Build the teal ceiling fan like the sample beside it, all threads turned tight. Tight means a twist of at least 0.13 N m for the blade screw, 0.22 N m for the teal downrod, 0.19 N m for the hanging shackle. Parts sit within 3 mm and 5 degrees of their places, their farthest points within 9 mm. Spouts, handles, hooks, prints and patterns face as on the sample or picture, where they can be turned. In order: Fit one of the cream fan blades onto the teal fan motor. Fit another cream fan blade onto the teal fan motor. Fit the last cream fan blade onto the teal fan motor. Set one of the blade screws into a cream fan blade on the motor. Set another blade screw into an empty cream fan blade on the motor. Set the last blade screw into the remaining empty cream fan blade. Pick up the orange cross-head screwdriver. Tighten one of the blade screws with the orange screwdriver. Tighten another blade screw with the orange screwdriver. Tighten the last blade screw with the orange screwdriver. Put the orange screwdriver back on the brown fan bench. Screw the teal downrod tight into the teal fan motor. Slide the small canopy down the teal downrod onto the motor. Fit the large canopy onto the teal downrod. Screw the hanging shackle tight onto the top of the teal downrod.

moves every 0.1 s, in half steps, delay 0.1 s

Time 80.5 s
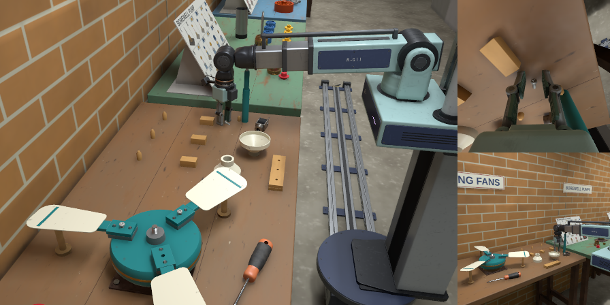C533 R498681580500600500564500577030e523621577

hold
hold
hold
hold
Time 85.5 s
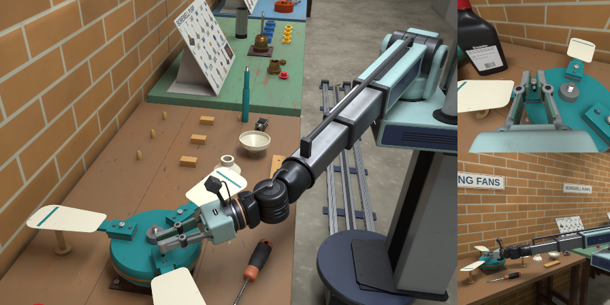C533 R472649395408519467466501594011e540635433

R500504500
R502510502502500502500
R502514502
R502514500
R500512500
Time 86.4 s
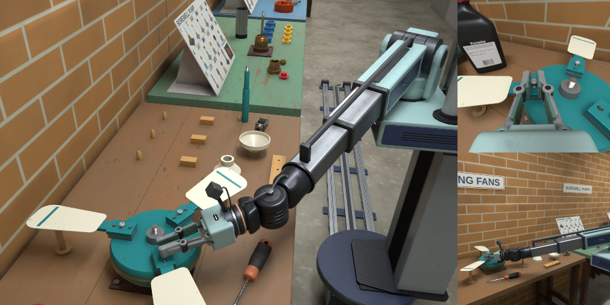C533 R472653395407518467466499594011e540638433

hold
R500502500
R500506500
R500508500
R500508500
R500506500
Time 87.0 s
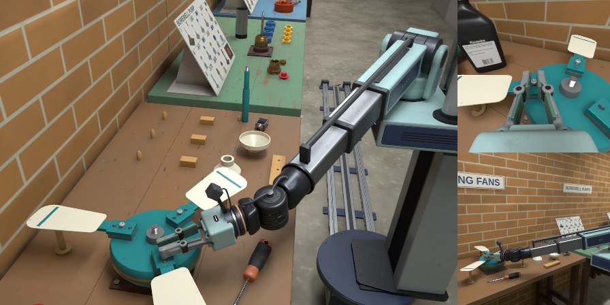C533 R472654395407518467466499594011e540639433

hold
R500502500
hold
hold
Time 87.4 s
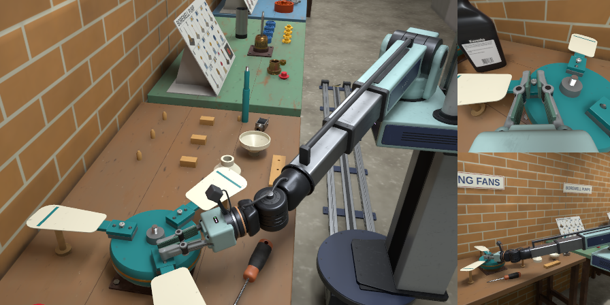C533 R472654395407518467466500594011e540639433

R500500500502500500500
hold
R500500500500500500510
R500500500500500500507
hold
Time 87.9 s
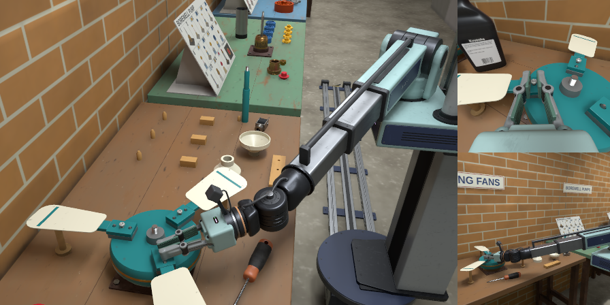C533 R472654395407518467466499594011e540639433

hold
hold
hold
R500498500
R500494500
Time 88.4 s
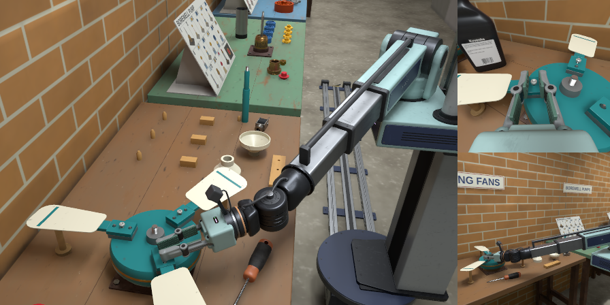C533 R472654395407518467466499594018e540639433

R500492500
R500492500
hold
hold
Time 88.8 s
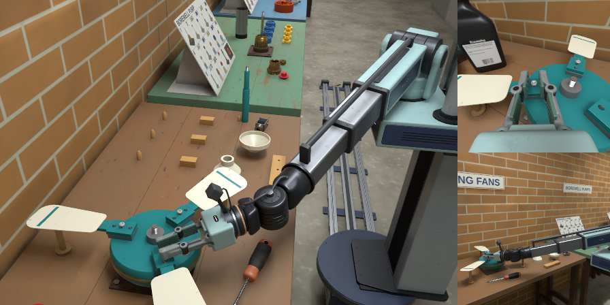C533 R472653395407519467466499594018e540638433

hold
R500488500500500500540
R500478500500500500540
R502466502498502498540
R505464505496504498530
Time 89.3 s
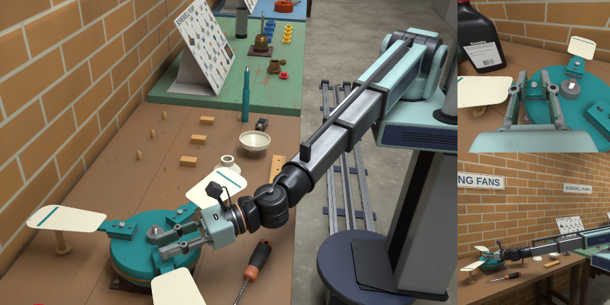C533 R472651395407519467466499594033e540637433

R515470508491508491500
R523480511486514486500
R529486514480522481500
R532492516475526477500
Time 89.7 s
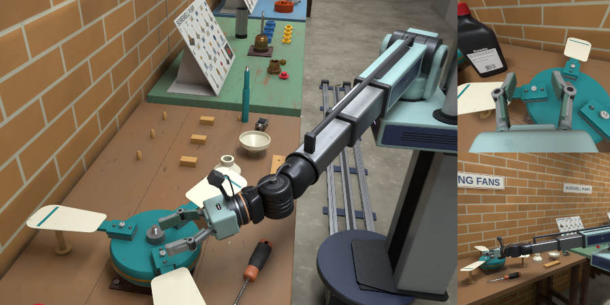C533 R474646397407521470470505595063e543631433

R532496518473528474500
R532498518471530474500
R532498518473530474500
R534500518473530474500
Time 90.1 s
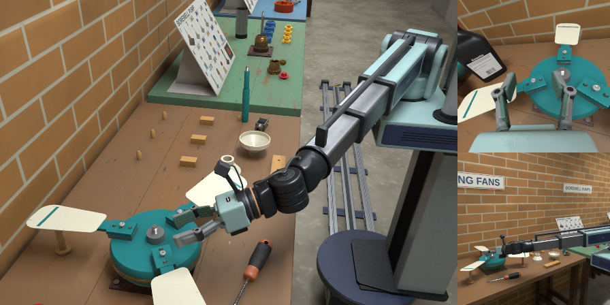C533 R480645400407531481488523597063e547625430

R534502518473530474500
R534500516471530474500
R532502516471528474500
R534502516471528474500
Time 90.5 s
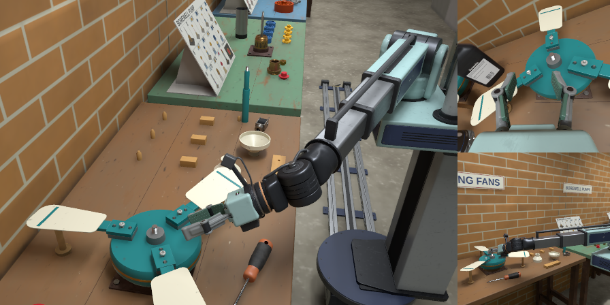C533 R485645403410542491509539592063e551619428

R534504518473528474500
R534502516473530472500
R532504516473530472500
R532506516471530472500
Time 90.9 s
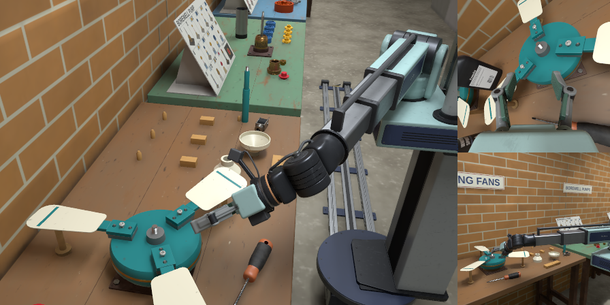C533 R491646405416555498531550581063e553614427

R532506516471530474500
R534504516471528474500
R534506516473528474500
R534506516473528474500
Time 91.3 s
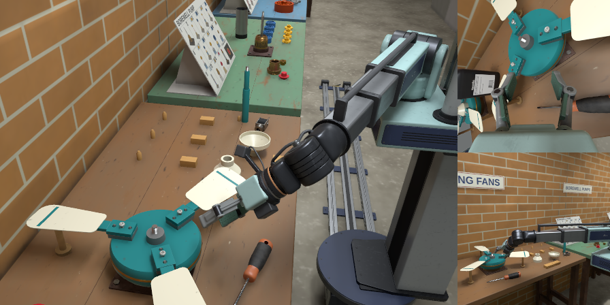C533 R497646408426567501552556564063e553608428

R534508514473530474500
R534508514471530474500
R534510514471530472500
R534510514471528472500
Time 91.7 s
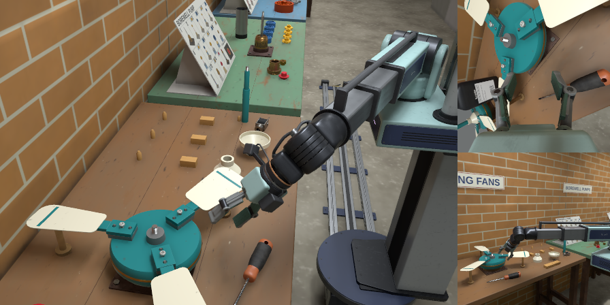C533 R503648411437578501570556544063e553604431

R532510514473528474500
R532510514473528474500
R532512514473530474500
R533514512471530474500
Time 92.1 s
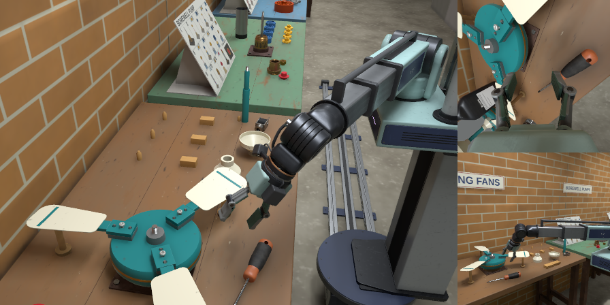C533 R509649413450586497584550522063e552601435

R533516512471528474500
R533516510471528472500
R531518510471528472500
R529520510471530472500
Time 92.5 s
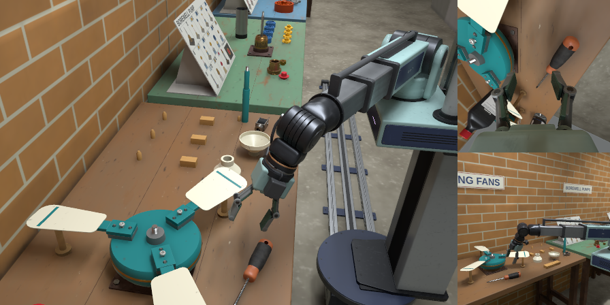C533 R514652415462592489593538499063e551601441

R525524509473530474500
R523526507473528474500
R520530504471528474500
R518532502471528474500
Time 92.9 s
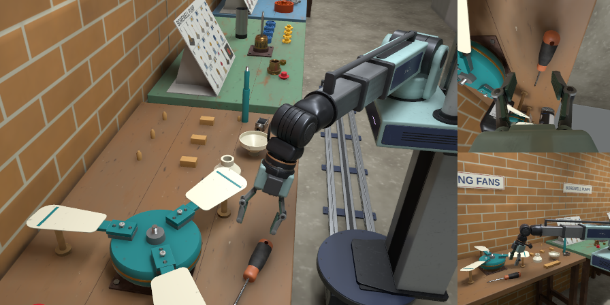C533 R519656417474594479595521477063e550603448

R514534500475524477500
R508534499480520481500
R502532496
R502528496495506495500
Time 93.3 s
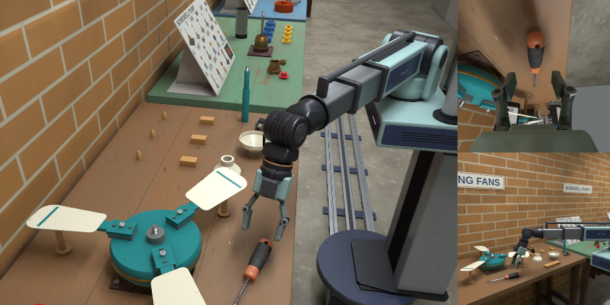C533 R522661417483593468592503461063e548609454

R501518496498502498500
R500508498
hold
hold
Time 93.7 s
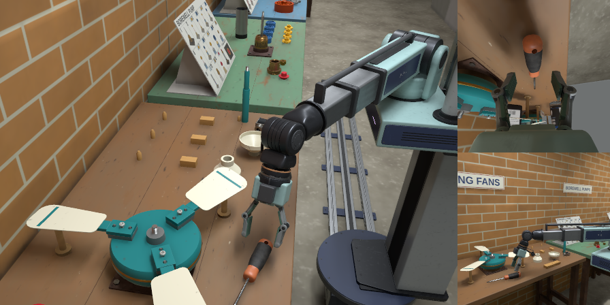C533 R522665417485593466591500459063e547612454

R500508500
R498520498
R497538494
R495552489
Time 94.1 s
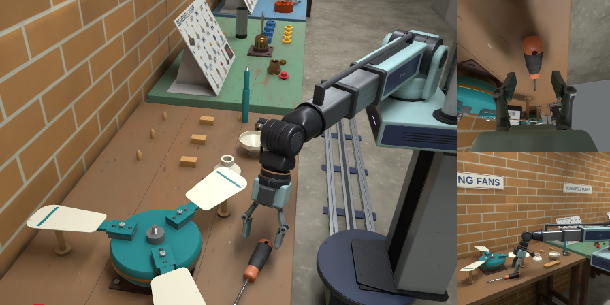C533 R522667416485593466591500459063e547613454

R495558489
R495556489
R497546492
R499534494
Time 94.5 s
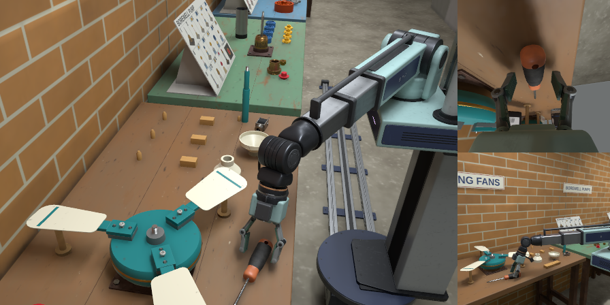C533 R521677415485593466591500459063e546621453

hold
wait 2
R498500500
hold
hold
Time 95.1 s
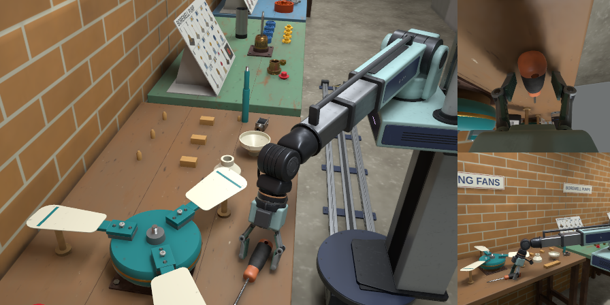C533 R521680414485593466591500459063e546624452

R500500500
R500500500500502500460
R500500500500502500460
R500500500500500500460
hold
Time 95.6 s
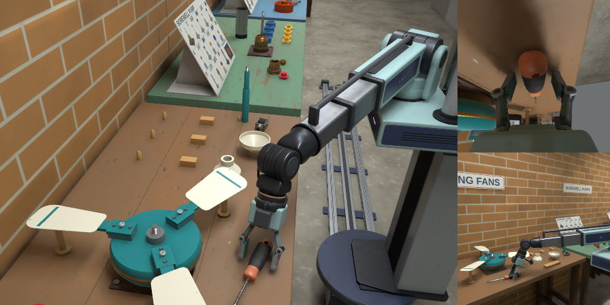C533 R520680414485593466591500458063e546624452

R500500500500500500460
R500502500500500500490
R500500500500500500490
R500500500500500500490
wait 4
R500490500
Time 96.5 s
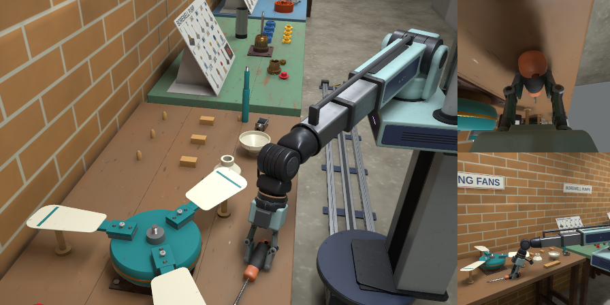C533 R521680414485593466591500458036e546624452

R500478500
R500460500502496502500
R500450500505492507500
R500444500511484511500
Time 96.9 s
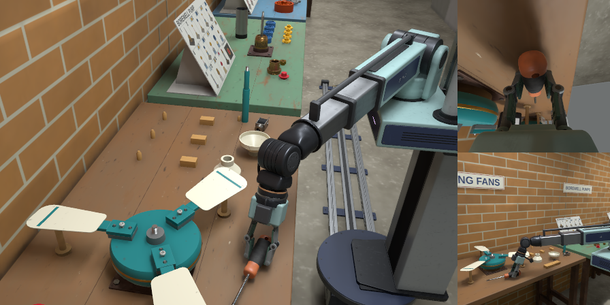C533 R520676414484593466591501459036e546622452

R498442502516476518500
R498442502522470521500
R496440503523468523500
R496442501525468523500
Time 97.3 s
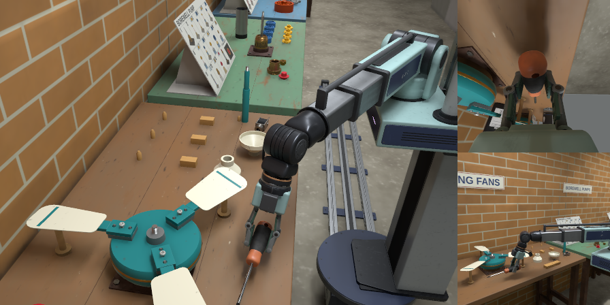C533 R520666414479594473595513473036e548613449

R496442501525468523500
R494442503523468523500
R494440503523468523500
R492442503523466523500
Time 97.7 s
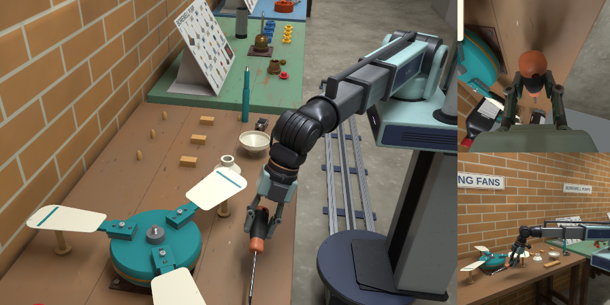C533 R519656415471594482596529495036e551604445

R492442503525466523500
R490442503525466523500
R489442505525468523500
R488442502523468523500
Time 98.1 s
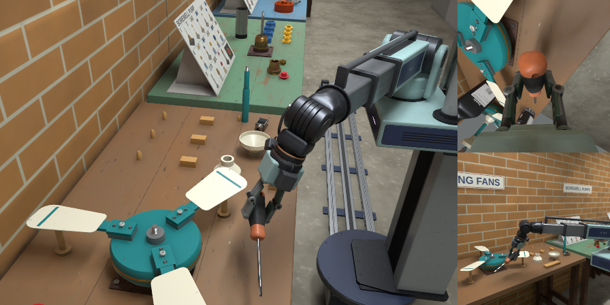C533 R518646415461591489589541519036e554597442

R487442504523468523500
R485442504523466523500
R485442506523466525500
R483444506523466525500
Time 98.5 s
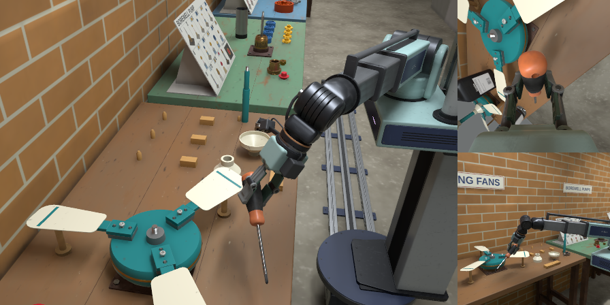C533 R515636416451587493577548542036e558590440

R481444506525468525500
R479444505525468523500
R477444505525468523500
R473446507523468523500
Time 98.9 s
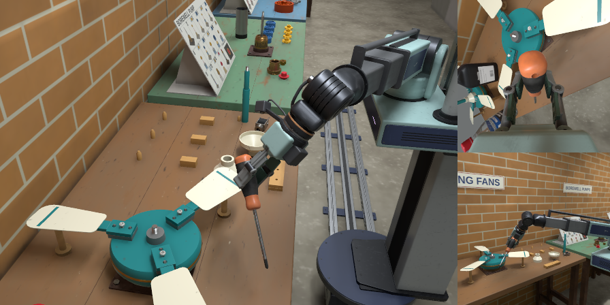C533 R512626417440580494560550563036e560585440

R471448508523466523500
R469450508523466523500
R466452510523466523500
R465454510523468525500
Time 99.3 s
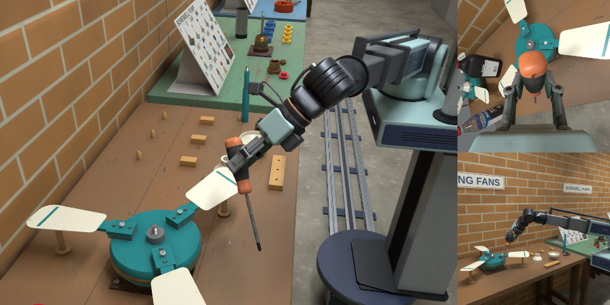C533 R507617418431572492539546580036e561581442

R460456511523468525500
R458460511523468523500
R454462512525466523500
R452466512525466523500
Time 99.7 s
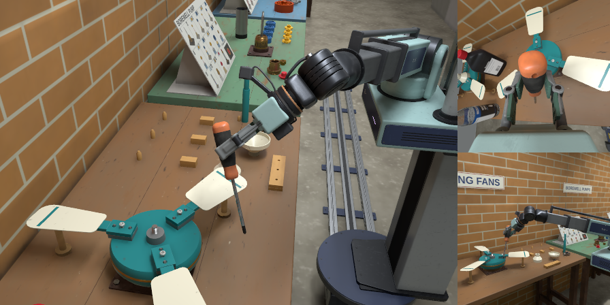C533 R500610420424563487516538591036e559579446

R450470514523466525500
R448476514523468525500
R448482516523468523500
R446488515525468523500
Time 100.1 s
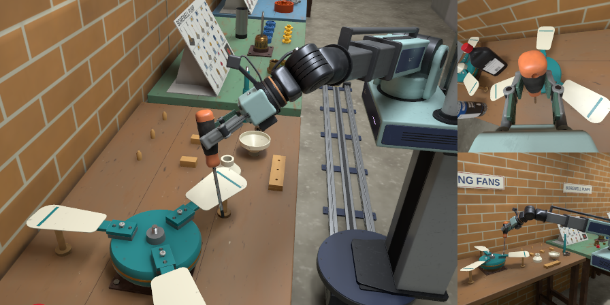C533 R492605422418554480493525597036e554579452

R446492515523466523500
R446498515523468523500
R448506516522470521500
R454520512516478516500
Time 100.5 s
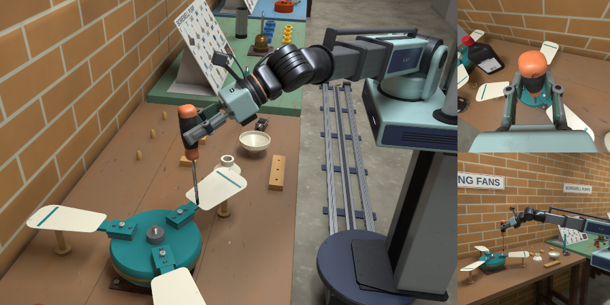C533 R482604425416547471472508596036e548582458

R463532509511484511500
R477536507
R490534503
R498524502
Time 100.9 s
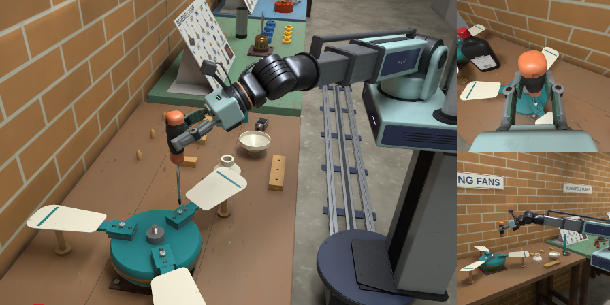C533 R476609426416543467463500593036e542588463

hold
hold
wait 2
R500504498
R500510498
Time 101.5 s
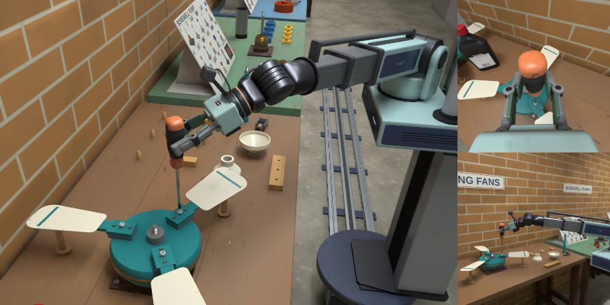C533 R476611427416543467463500593036e542590463

R500514498
R500514500
hold
hold
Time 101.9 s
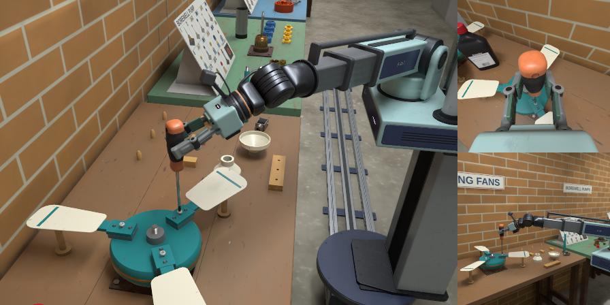C533 R476613426416543467463500593036e542592463

hold
R500502500500500500505
hold
R500502500500500498500
R500502500503500492500
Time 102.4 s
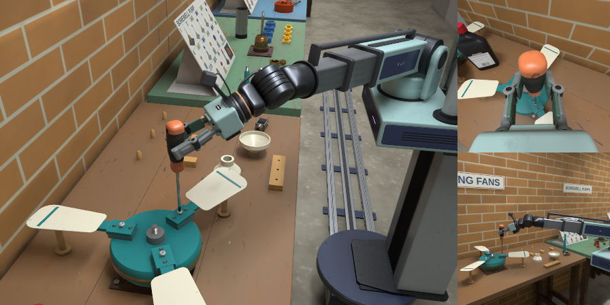C533 R476614426416543466463500593036e542592463

R498502500506500483500
R498500500512500471500
R498500500517500464500
R500500500519500458500
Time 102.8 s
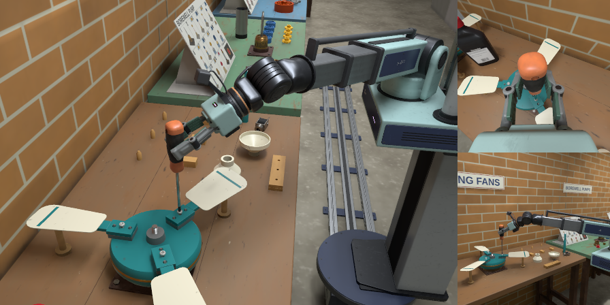C533 R476613426421552468463501593037e540589462

R500500500520498456500
R500500502520500456500
R498500502520500456500
R498498500520500456500
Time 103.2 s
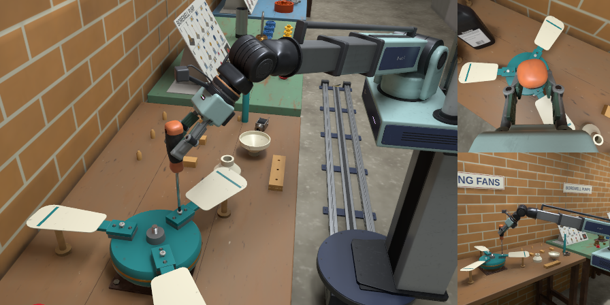C533 R476613426438574474463501593037e531578458

R498498500520500456500
R498498502522500456500
R500498502522500456500
R500498502522498456500
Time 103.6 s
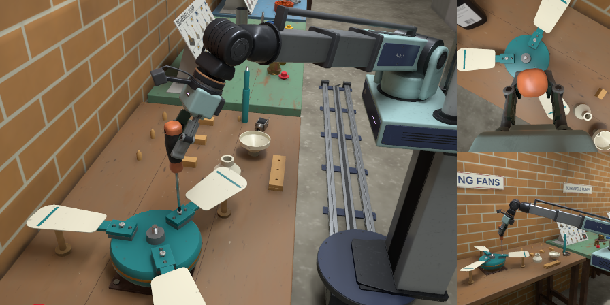C533 R476613426459589482463501593036e519569453

R498500502520498456500
R498500502520500456500
R498500502520500456500
R498500502519500462500
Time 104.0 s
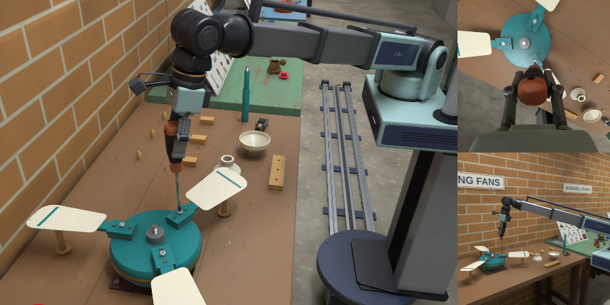C533 R476613426483598492463502593036e505564447

R498500502516500472500
R500500502510500483500
hold
hold
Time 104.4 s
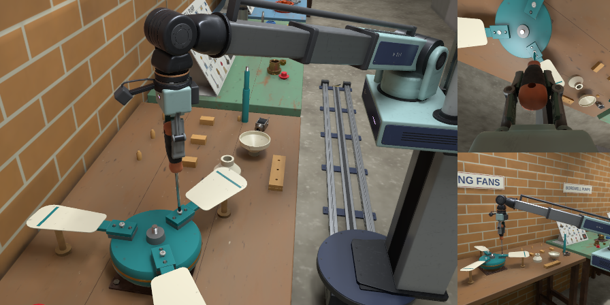C533 R475613426499600498463501593035e495562442

hold
R500500500504500501490
hold
hold
hold
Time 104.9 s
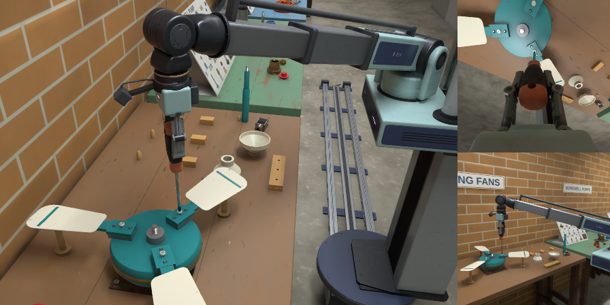C533 R475613426500600499463501593035e494562442

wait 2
R500502500
R500504498502504500500
R500506498502518500500
R498506498502538498500
R498506500502572498500
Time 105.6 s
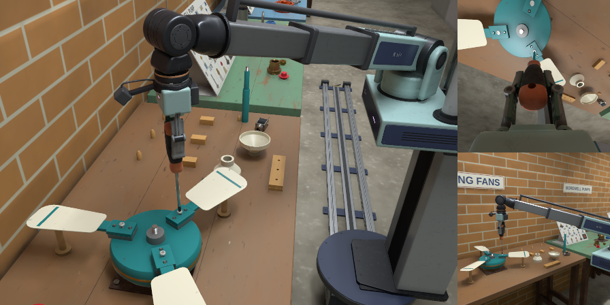C533 R475613426500600499468501595035e495562441

R498506502500602498500
R500506502500622500500
R500506502500630500500
R500506502502634498500
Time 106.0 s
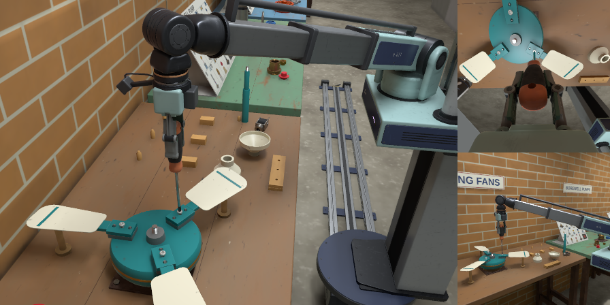C533 R475613426500600499525501597035e494562442

R500506502500634498500
R500506502500634498500
R502506502500634498500
R502506500500634498500
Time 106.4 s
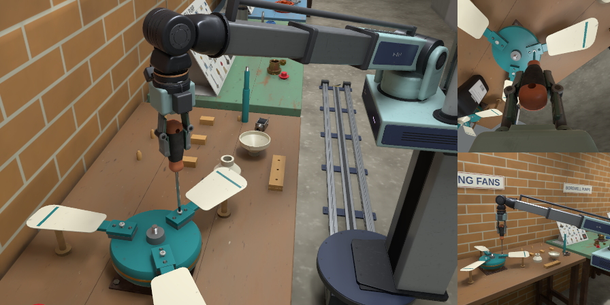C533 R475613427499600499586501551035e494562442

R502506500500634498500
R502506500500634498500
R502506500500634498500
R504506501500632498500
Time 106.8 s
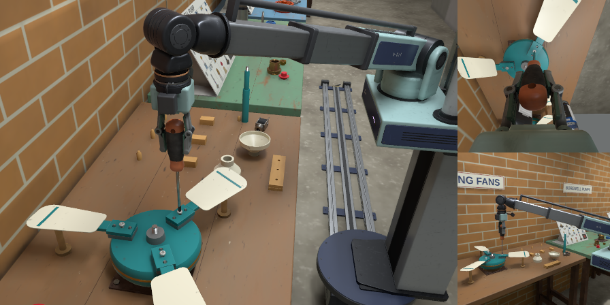C533 R475613427500600500597500476035e494562442

R504506499500632498500
R504506499500634498500
R504506497500634498500
R502506496500634498500
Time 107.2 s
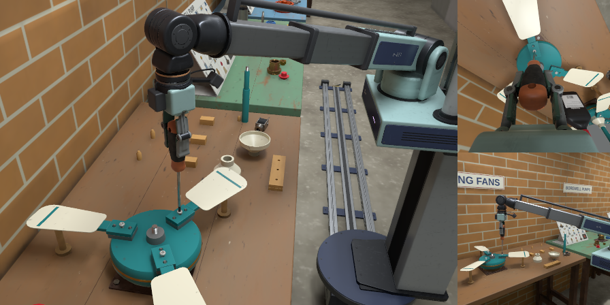C533 R476613427500600500552500415035e495562442

R502506496500634500500
R502506496500634500500
R502506496500634500500
R501506496500634498500
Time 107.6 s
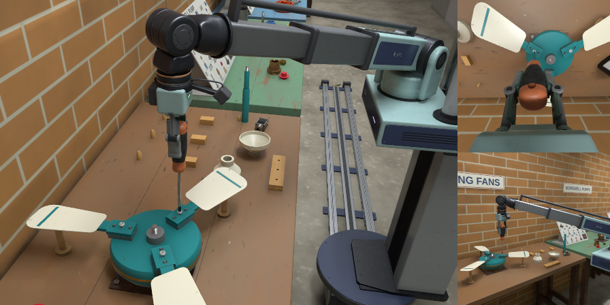C533 R477613427500600500477500403035e495562442

R499506496500634498500
R499506496500634498500
R499506496500634500500
R499506496500632500500
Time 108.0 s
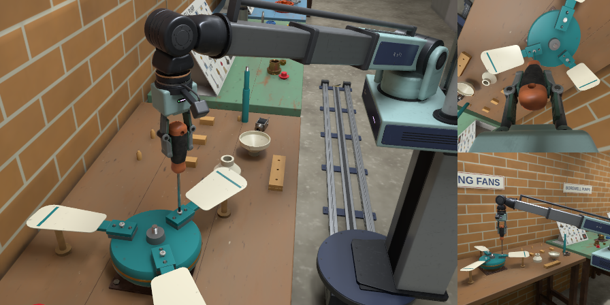C533 R476613426500600500415500447035e495562441

R499506496500632500500
R498506498500634500500
R498506498500630500500
R498506498500608500500
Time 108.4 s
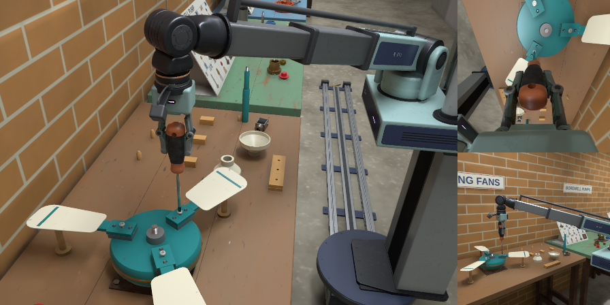C533 R476613426500600499402500522035e495562441

R498506498500580498500
R498506498500546498500
hold
R500504500500508500500
